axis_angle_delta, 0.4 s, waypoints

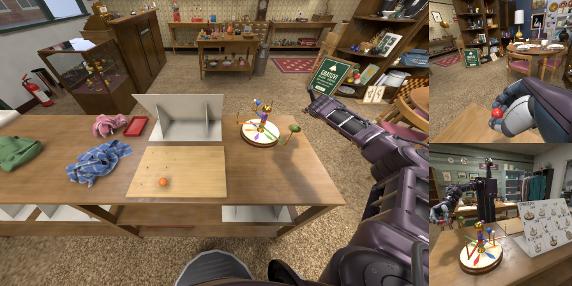R 611 -536 206, 71 2 -71, 3 -100 0, 13, tips 13 26 104, 20 51 105, 5 53 105, -8 36 47, -18 35 43. Base. Head -10 47. Camera 129 -17 590, 67 -12 -73, -17 -98 0

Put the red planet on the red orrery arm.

position: 0.0 -0.1 0.0; gripper: 0.0; thumb: 0.1 0.7 -0.1; index: -0.1 -0.4 -0.1; middle: 0.0 -0.3 -0.1; ring: 0.0 -0.1 0.0; little: 0.1 -0.1 0.1
base: -0.7 -9.6 10.8
